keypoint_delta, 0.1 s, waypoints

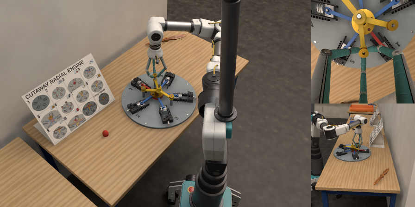R -9 1236 1284, -1 100 0, -93 -1 37, 21, tips 0 -16 198, 16 9 199, -14 9 199. Base. Camera 1346, 0 76 65, 100 1 0

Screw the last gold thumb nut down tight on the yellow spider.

R504501501482499504508499493t500512496i479488491m520491492 B500500500
